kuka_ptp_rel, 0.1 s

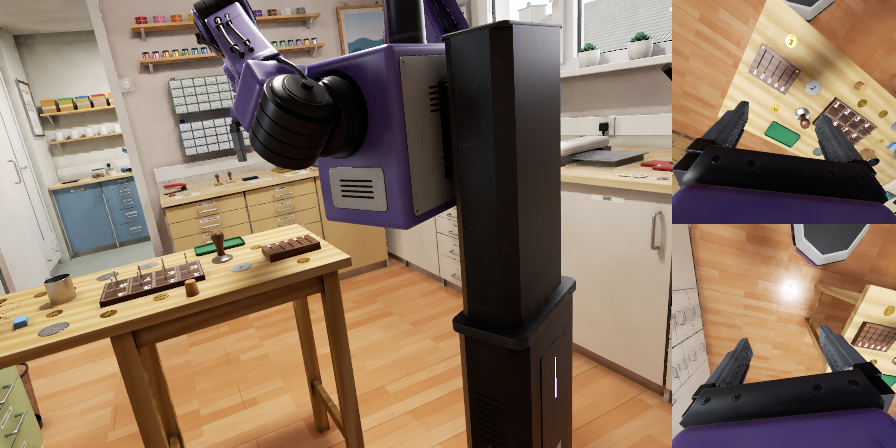R joints 170 -20 -36 127 45 -69 -30, 351 -382 266, 0 0 -100, 0 100 0, 94. L joints 133 -11 38 58 8 -94 67, 558 -28 282, 0 0 -100, 0 100 0, 94. Torso joints 740. Base. Camera -375 615 366, 70 -66 -26, -71 -69 -14

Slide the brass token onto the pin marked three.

SET_base({forward 1.4, left 0.0, turn_left -2.01})
